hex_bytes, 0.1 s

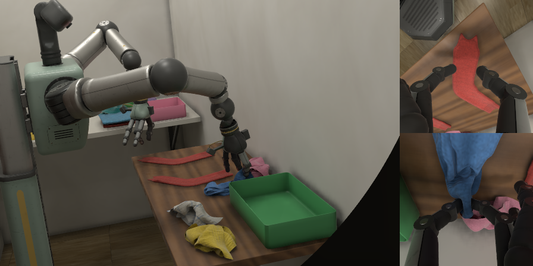R 86 632 1703, 22 97 9, -42 1 91, 2, tips 0 -12 144, 23 77 145, 0 8 144, -23 78 145. L -273 593 2067, 0 100 -1, 47 1 88, 30, tips 0 25 145, 23 -103 129, 0 -23 147, -23 -100 131. Base. Camera 686, -3 27 96, 100 9 0

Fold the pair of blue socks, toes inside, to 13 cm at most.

8428077C7800775831FFF800800800800800800800800800800800800800800800800800800C2F800800800800800800800800800800800800800800800
